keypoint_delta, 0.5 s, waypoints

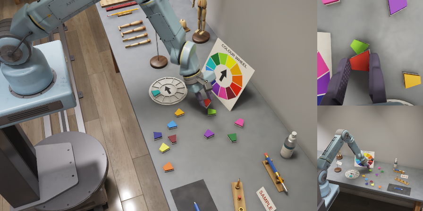R 97 858 763, 33 87 -36, -76 1 -66, 29. Camera 1576, -5 75 66, 100 7 0

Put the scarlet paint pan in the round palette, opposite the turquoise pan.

R474493503501505575553505553
